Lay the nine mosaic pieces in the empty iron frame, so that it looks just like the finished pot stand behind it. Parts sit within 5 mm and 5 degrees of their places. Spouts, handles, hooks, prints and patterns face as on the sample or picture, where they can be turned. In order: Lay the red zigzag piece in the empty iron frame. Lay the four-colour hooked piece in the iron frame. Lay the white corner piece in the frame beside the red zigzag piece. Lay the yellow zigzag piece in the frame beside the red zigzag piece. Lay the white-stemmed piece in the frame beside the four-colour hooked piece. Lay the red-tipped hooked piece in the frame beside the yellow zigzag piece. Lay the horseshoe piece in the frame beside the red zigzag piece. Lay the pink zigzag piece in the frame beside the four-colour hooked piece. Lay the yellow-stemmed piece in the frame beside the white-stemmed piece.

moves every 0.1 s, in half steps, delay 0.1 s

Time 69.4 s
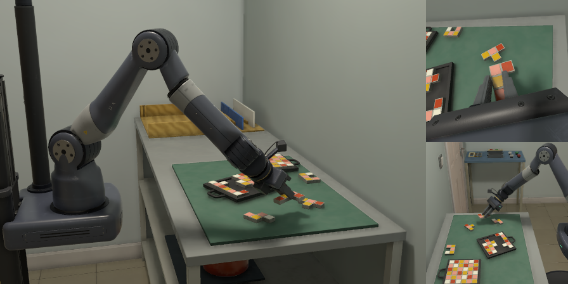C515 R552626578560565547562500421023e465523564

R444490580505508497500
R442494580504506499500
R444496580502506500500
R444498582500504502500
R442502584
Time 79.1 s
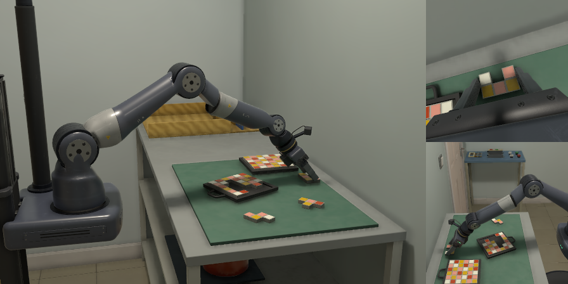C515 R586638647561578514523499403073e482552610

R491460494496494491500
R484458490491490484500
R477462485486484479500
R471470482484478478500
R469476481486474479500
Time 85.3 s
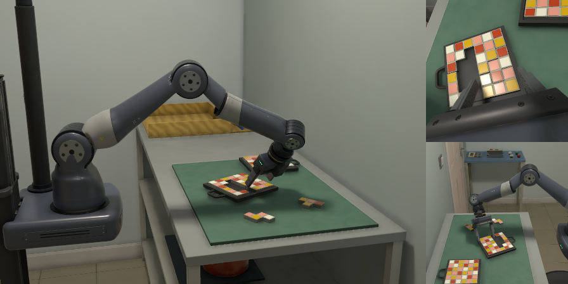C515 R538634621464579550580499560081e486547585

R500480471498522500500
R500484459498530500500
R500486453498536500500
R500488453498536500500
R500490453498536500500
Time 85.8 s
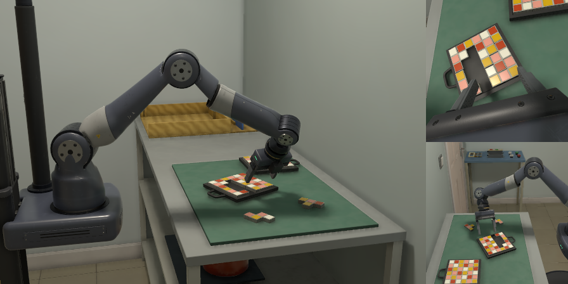C515 R538629611478580556593500537081e479537577

R502494453498536500500
R502494453498536500500
R500494453498534502500
R500494453498536500500
R500496453498536500500
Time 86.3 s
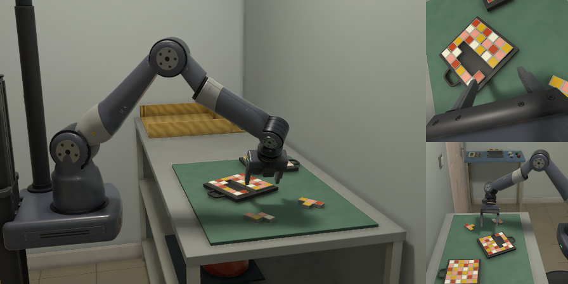C515 R539628598497581559600500504081e473529571

R500496453498536500500
R500496453498536500500
R498498453496536499500
R500498453498536500500
R500498453498534500500
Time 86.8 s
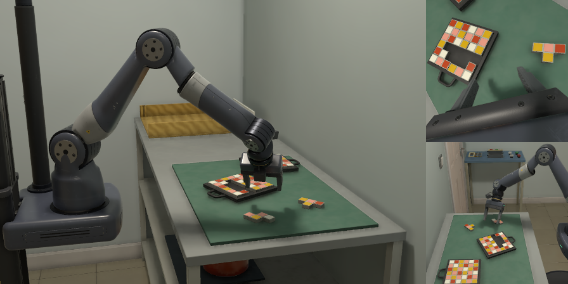C515 R539627587516582555596500473081e467525567

R500500451498536500500
R500500451498536500500
R500502451498536500500
R501502455498532500500
R500502461498528500500
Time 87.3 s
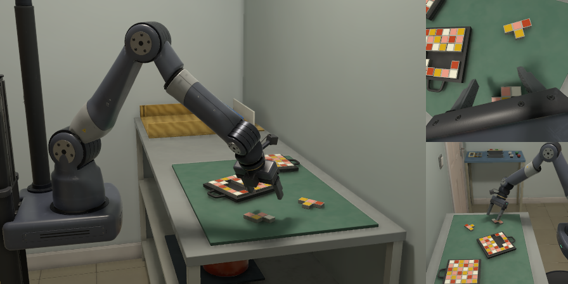C515 R539628572535582545580499440081e461520562

R500506471498522500500
R500508480500514500500
R499506487500508502500
hold
hold
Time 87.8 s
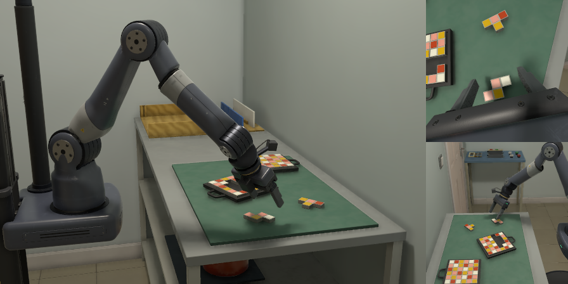C515 R540629566541583539570499428081e460520561

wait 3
R500500502
hold
R498500500
hold
hold
R498508500500500500480
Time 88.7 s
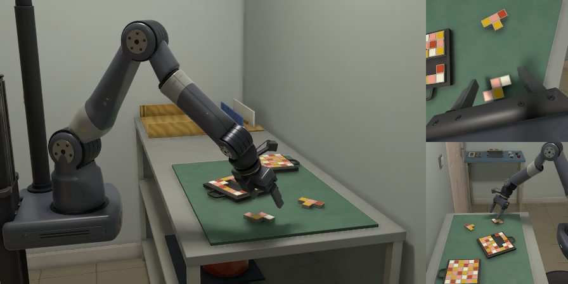C515 R540629566541583538570499428081e460520561

R498516500
R496520499
R496520499
R498520500
R500520500
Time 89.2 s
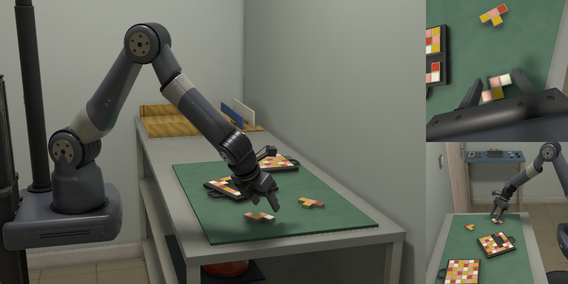C515 R539634566541583538570499428061e463523561

R500518500
R498516500
R498512500
R498508500
R498504500
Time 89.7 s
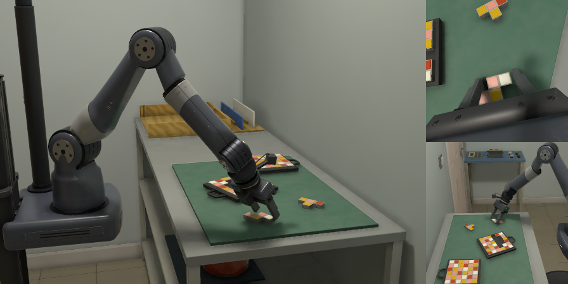C515 R539639566541583538570499428061e465525560

hold
hold
hold
R500498500500500500460
R500498500500500500460
R498498502500500500460
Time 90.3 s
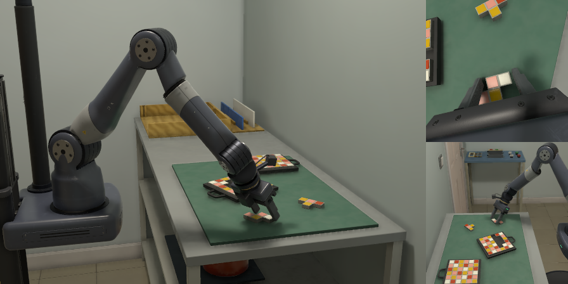C515 R539639566541583538570499428056e466525560

R498498502500500498460
R500498500500500498490
R498500498500500500490
R498494500500500500490
R498482500500500500500
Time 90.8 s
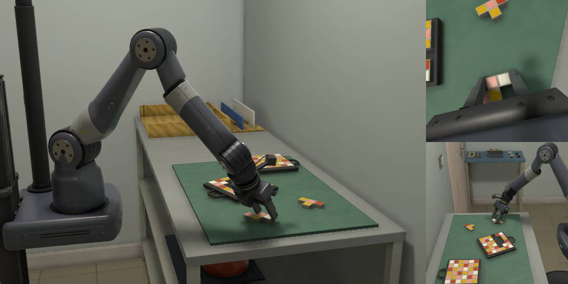C515 R539639566541583538570499428048e466525560

R497468504
R496458509499502496500
R494454527497502493500
R489454553499504496500
R484462574500508498500
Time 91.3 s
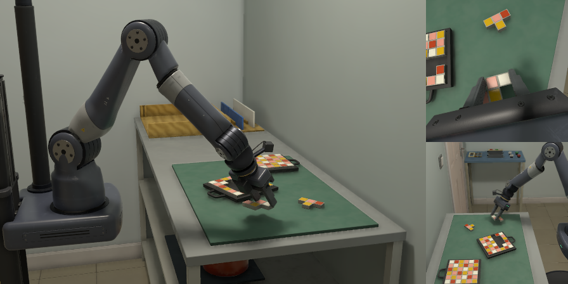C515 R538628573544582537568496427048e458518565

R483476582500508498500
R482486584500506498500
R480494586502506500500
R480504586502506502500
R482512586502506502500
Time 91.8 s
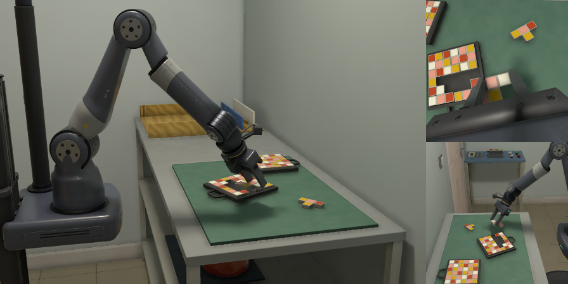C515 R534625593547582534563496423048e453514575

R483514580502506502500
R485516564504504503500
R488518547502502502500
R494520527501502504500
R497514514
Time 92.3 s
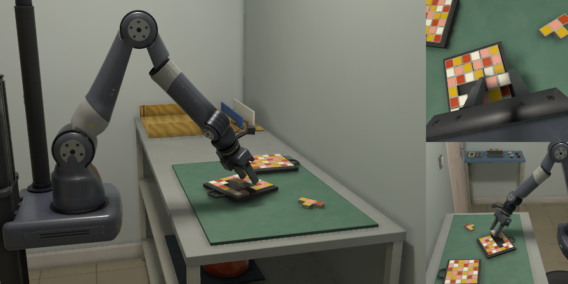C515 R531631612546583533560499420048e454515585

hold
R498500500
hold
hold
R498502500
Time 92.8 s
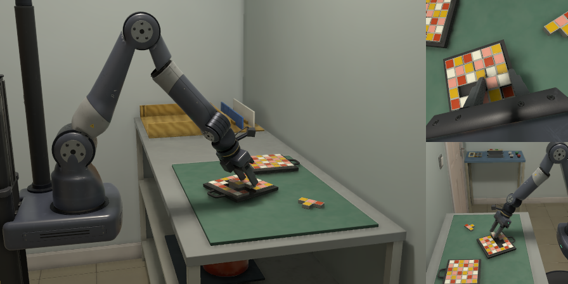C515 R531632612545583533560499420048e455515585

R498508502
R498510502498498502500
R498510500
R498512498500500500500
R498514498
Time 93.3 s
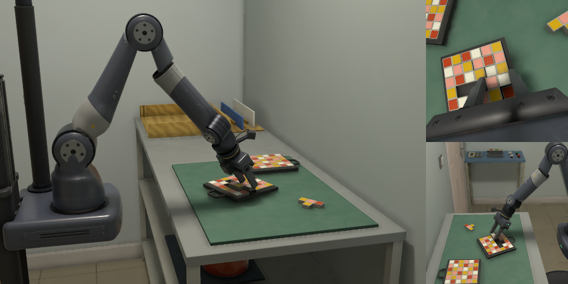C515 R530634613545583533561499420048e456516586

R498512498
R498510500
R498506500
hold
hold
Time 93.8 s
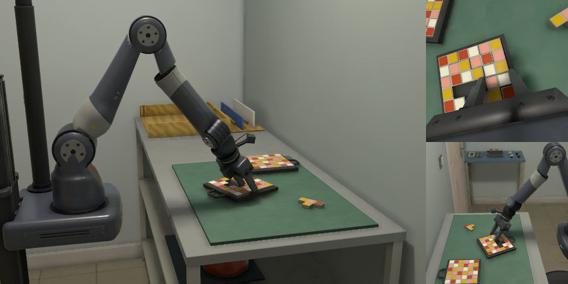C515 R530637613545583533560499420048e459518586

hold
R500502498500500500538
R500500498
R500498500
hold
hold
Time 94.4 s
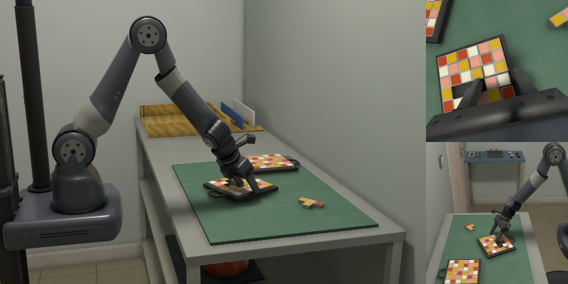C515 R530637613545583533560499420069e459518586

hold
hold
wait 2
R498496498
R498488498
R498480500
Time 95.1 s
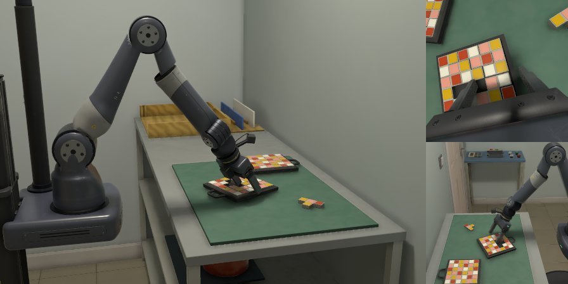C515 R530637613545583533560499420086e459518586

R509474496
R527472487503496496500
R552472476507494495500
R577476465509490498500
R588482461506486499500
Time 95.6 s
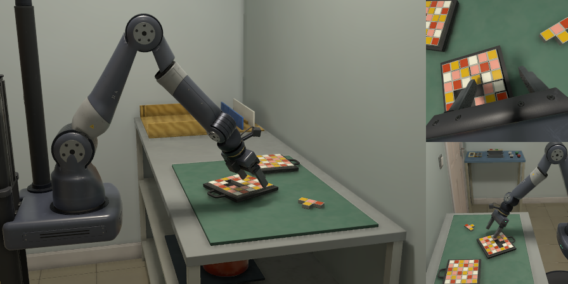C515 R537630610546581536562500422086e458517583

R595486458504484499500
R595490457503482496500
R593494458501482496500
R585496463499482496500
R574500468496484497500
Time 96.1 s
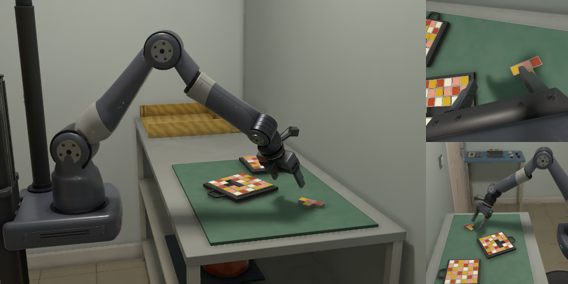C515 R562627599540580545574501432086e472529575

R554502475496488497500
R536506483498492498500
R520506490
hold
hold
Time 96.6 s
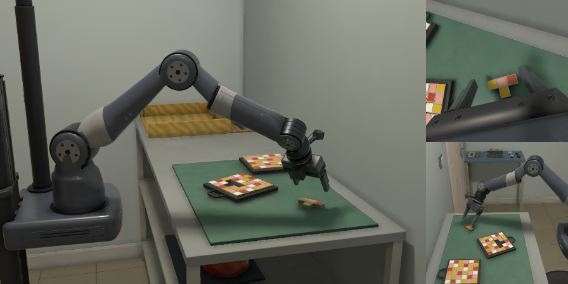C515 R576629592536580548580499440086e482540571

hold
hold
R500512500
R498528500
R498536500
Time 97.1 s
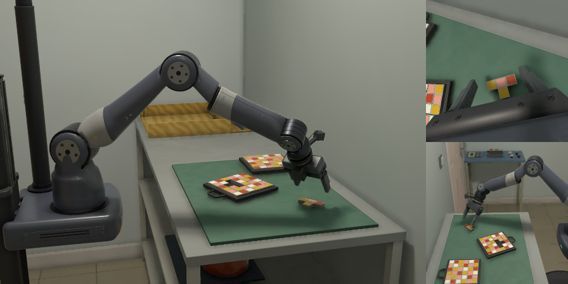C515 R576629592537580548580499440086e482541571

R498532500
R498522500
R498514500
R498510500
R498508500
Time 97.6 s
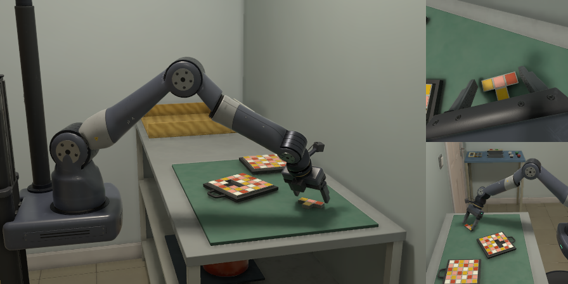C515 R576637593537580548580499440086e484544571

hold
hold
hold
R498498500498500500460
R498498500498500500460
R498498500500500500460
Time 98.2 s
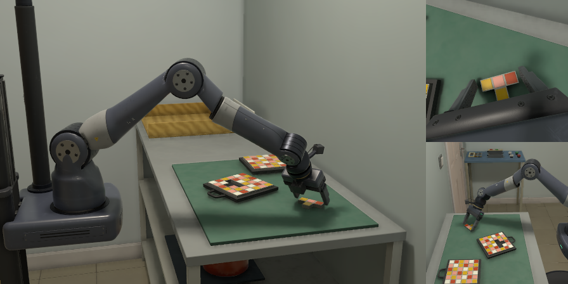C515 R576638592537580547580498440082e485545571

R498498500500500500460
R498498498500500500490
R498498500500500500490
R498492500500500500490
R498482500
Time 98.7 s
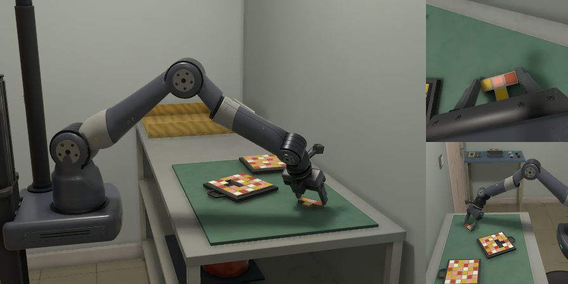C515 R576638592537580547580498440073e485545571

R495468503500500498500
R486456507503502496500
R468452518505506495500
R442454531507510495500
R425464544509514498500
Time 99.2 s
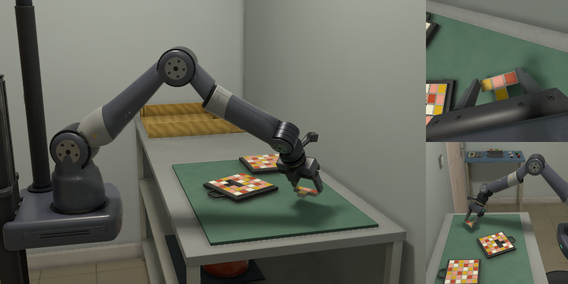C515 R571629595541578548578498437073e480538572

R416476548508516500500
R414486547506516501500
R414492547504514501500
R416498548502514502500
R414504549500512502500
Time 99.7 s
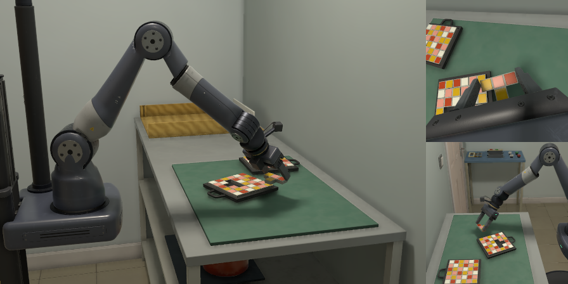C515 R549624609548575546568501427073e464521579

R414508549498510502500
R414510547495510503500
R424514543493508503500
R435516537493504503500
R454518525495502505500
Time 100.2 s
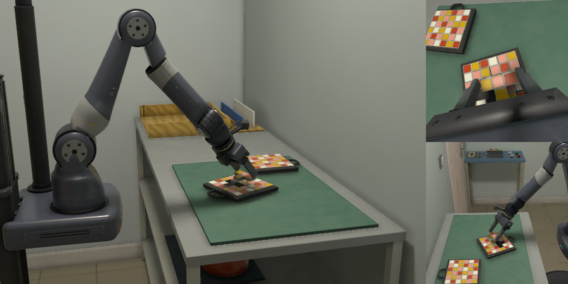C515 R527627622550578538561499421073e451513588

R468518516
R482514508498500502500
R493506503
hold
hold
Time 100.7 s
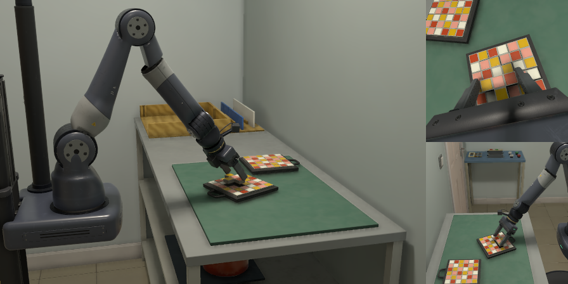C515 R521631625549580535560499420073e450513591

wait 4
R500498498
hold
hold
hold
R498504498
R496508499500502502500
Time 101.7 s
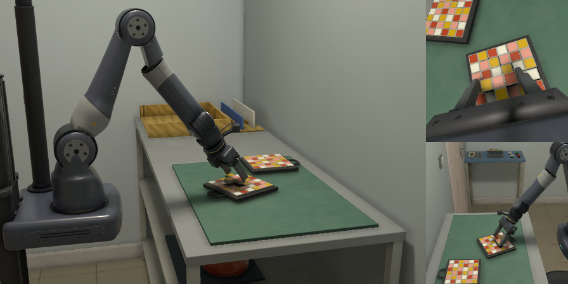C515 R522631625549580536560499420073e450513591

R498510500
R498510500
R498512498
R498514498
R498510498
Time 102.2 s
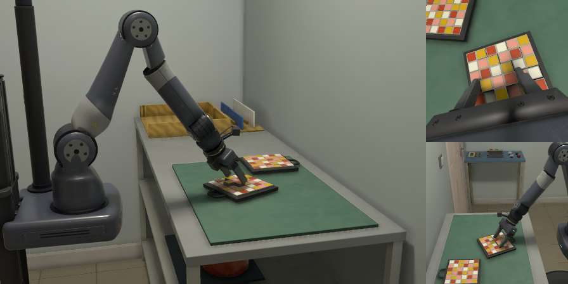C515 R521634625548580535560499420073e452515592

R498504500
hold
hold
hold
hold
R500500498500500500510
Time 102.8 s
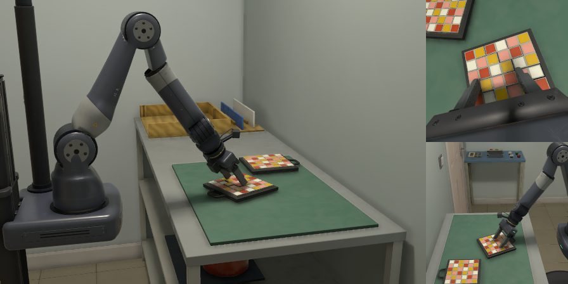C515 R521635625549580535560499420073e453515592

R500500498500500500508
hold
hold
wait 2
R498488502500500498530
R496474499
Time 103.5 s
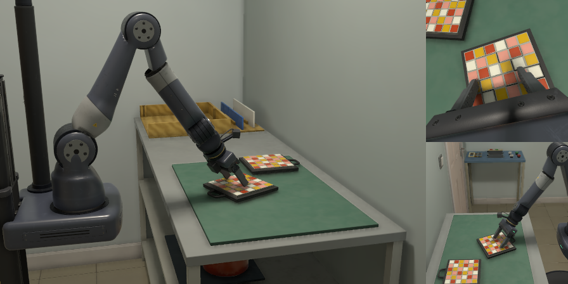C515 R522635625548580535559499420080e453515592

R489458494
R478444487
R464434478
R451432471
R443438468
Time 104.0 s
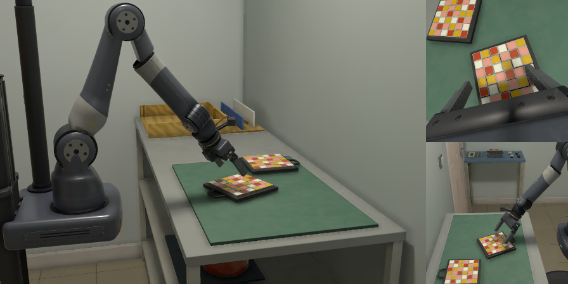C515 R515622622549580535559499420110e436506586

R443450468
R456464475
R475478484
R489490494
hold
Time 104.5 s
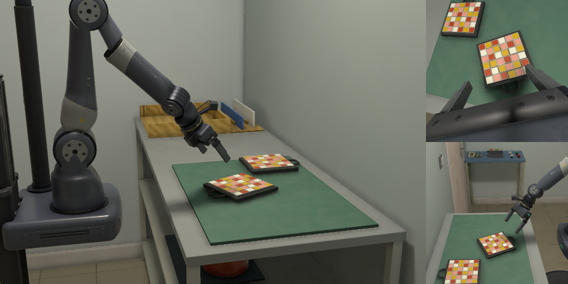C515 R504611616549580535559499420110e420502581

hold
hold
R500500498
hold
hold
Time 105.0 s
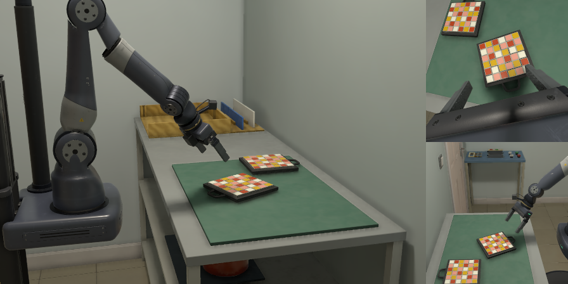C515 R504611616549580535559499420110e420502581

hold
hold
hold
hold
hold
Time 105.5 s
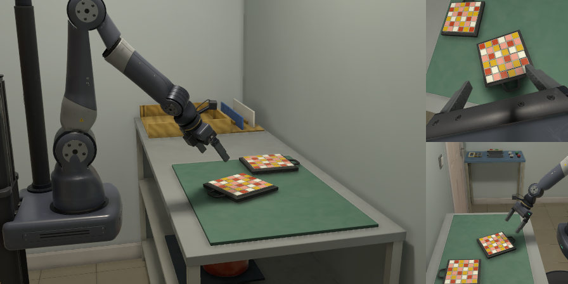C515 R504611616549580535559499420110e420502581

done
